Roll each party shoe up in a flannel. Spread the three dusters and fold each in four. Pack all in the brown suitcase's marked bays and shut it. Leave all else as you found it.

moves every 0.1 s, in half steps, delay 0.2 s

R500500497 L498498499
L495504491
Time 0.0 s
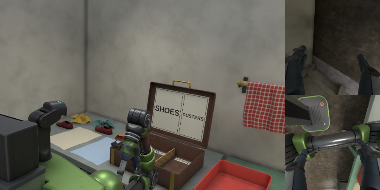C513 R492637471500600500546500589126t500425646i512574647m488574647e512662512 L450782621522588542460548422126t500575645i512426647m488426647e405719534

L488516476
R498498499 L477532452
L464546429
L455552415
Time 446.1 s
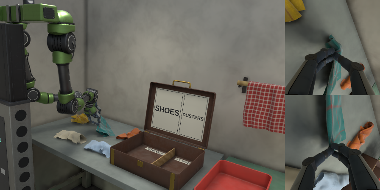C513 R423666692547588507587453513000t500495645i512504646m488504646e393608606 L416665737543587523588454514000t500508645i512497647m488495646e312608668

R466530492501500496500 L465530493494502495500
R466530492501500493500 L466530494495504496500
R468530493501500493500 L468530496495504496500
R469528494502500494500 L469530494495504496500
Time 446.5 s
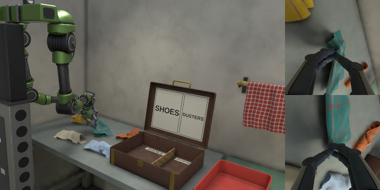C513 R417671691547588507587453514000t500495645i512504646m488504646e392608604 L410671736545587518587452514000t500508645i512497647m488495646e309608666

R469528494502500494500 L469526494495502496500
R469526494 L469524494495504496500
R469524494501500496500 L471522495495504496500
R471520492 L471520495495504496500
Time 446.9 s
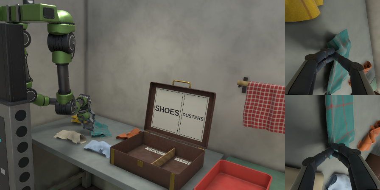C513 R412676690550586507585449513000t500495645i512504646m488504646e391608603 L404676735548587515586451514000t500508645i512497647m488495646e307608665

R472516494 L471518495495502496500
R474514495 L474514495495502496500
R474512495 L474512495
R476510494 L476510494497502498500
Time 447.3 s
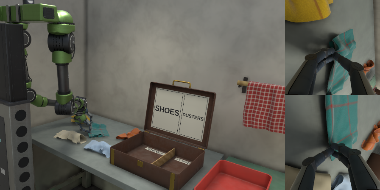C513 R407680689552585507584447513000t500495645i512504646m488504646e391608602 L399680735550586511585449513000t500508645i512497647m488495646e306608664

R479510494 L478510496
R486506495 L487506497498502499500
L493502499
R497500498
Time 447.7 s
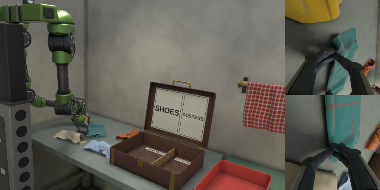C513 R403682689552585508584447513000t500495645i512504646m488504646e390608602 L395682734551585509584448514000t500508645i512497647m488495646e304609663

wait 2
Rt500509495i500493496m500493496 Lt500489495i500508496m500507497
Rt500498499i500503499m500503499 Lt500500498i500497499m500497499
Rt500485501i500514500m500515500 L500498497t500512500i500485500m500486500
Rt500481501i500516500m500519500 Lt500516500i500481500m500483500
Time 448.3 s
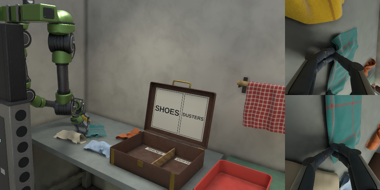C513 R402683689552585508584448513000t500495644i512505646m488504646e390608602 L394682734552585508584448513000t500508645i512497647m488495646e304609663

Ri500516501m500517501 Lt500516501i500482500m500484500
Li500490500m500491500
Lt500503500
Rm500501500
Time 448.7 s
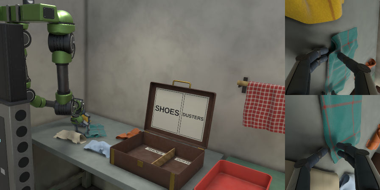C513 R402683688552585507584448513026t500478645i512520646m488521646e390608602 L394682734552585508584448513027t500522645i512479646m488479646e304609663

hold
Rt500498501
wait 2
R497494498 L496492499
R490482497 L488482499499500502500
R480464497502500501500 L478464496
R472444496503502502500 L469446491500504503500
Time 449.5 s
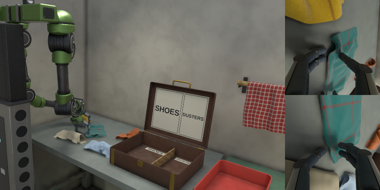C513 R402682688552585507584448513030t500476646i512523647m488523646e390608602 L394682734551585508584448513030t500524645i512477646m488477646e304609663

R476436499504508508500t500501500 L466438489505510506500
R488438503509518515500 L469436488512518514500
R504446511511526521500 L474444488515522519500
R516458515514528524500 L483452489518526522500
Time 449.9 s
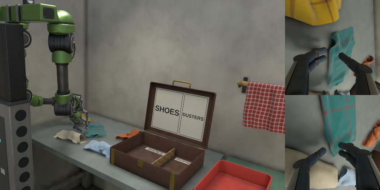C513 R398673688550586508586450510030t500475646i512523647m488523646e390609600 L389673733550587508586450510030t500524645i512477646m488477646e301609659

R524466518514530524500 L487462487517528523500
R525470517516530525500 L490466490519528525500
R526472515516530525500 L490468490519528525500
R527474514516530525500 L491468488520528523500
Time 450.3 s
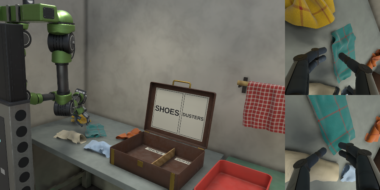C513 R400666691538592507592462491030t500476646i512523647m488523646e391609599 L386665731539591510592462491030t500524645i512477646m488477646e299609656

R529474515514528524500 L493470487518528522500
R528474516514530524500 L493470487517530521500
R528474516514530524500 L494472488517532521500
R529476518514532521500 L495474486517534518500
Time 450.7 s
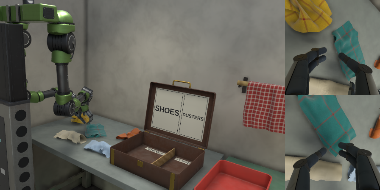C513 R404662694525596510593478472030t500476646i512523647m488523646e391609598 L384660730528595516593477472030t500524645i512477646m488477646e300609657

R531478519513534520500 L499476484516534515500
R533482520511536516500 L501480483514536511500
R533484520507536513500 L502482481511538509500
R534486521507538511500 L502484481511538506500
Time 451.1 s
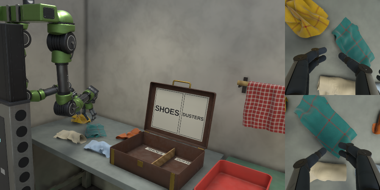C513 R409658698515598514588493453030t500476646i512523647m488523646e392609599 L383656727522595520587490452030t500524645i512477646m488477646e300609658

R536488523504540508500 L505486481509538505500
R537492524502542504500 L506488479509540502500
R537494524500542503500 L507490478507540501500
R536494525499540502500 L507492478504540498500
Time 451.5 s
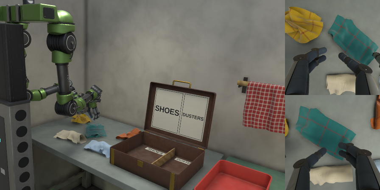C513 R416656702512598514575500433030t500476646i512523647m488523646e393608601 L384653724523595521574497433030t500524645i512477646m488477646e301609659

R536494523499540502500 L509494479502540497500
R536494523499540502500 L510494480502542497500
R537494524500542500500 L510494480502542497500
R537494524500542500500 L510496477502542497500
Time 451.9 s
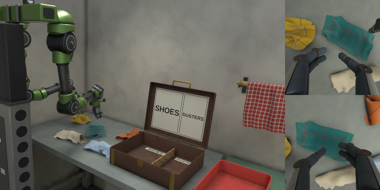C513 R422655706513599510556501417030t500476646i512523647m488523646e394608605 L386652721529594518556498417030t500524645i512477646m488477646e303609661

R537494524500542500500 L510496477501540496500
R537494524499540502500 L512494479501540496500
R533496523499536502500 L509494482502536497500
R528494519499530502500 L508496483502530497500
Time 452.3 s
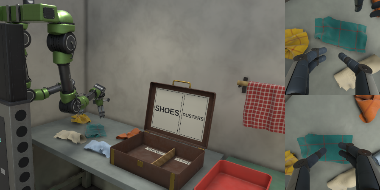C513 R429654710515599506534501406030t500476646i512523647m488523646e396607609 L388652717535593511533499406030t500524645i512477646m488477646e305609663

R519496512500522500500 L504498488501520498500
hold
L499498494500504500500
L500498497
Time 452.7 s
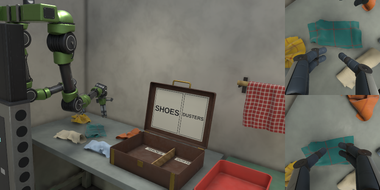C513 R433654714514599503517500401030t500476646i512523647m488523646e398606614 L389651715538592506517499401030t500524645i512477646m488477646e307608665

hold
hold
R499504494t500498500i500501500m500501500 L501500506500494500500t500501500i500499500
R499508492499498502500 L503500512499486502500
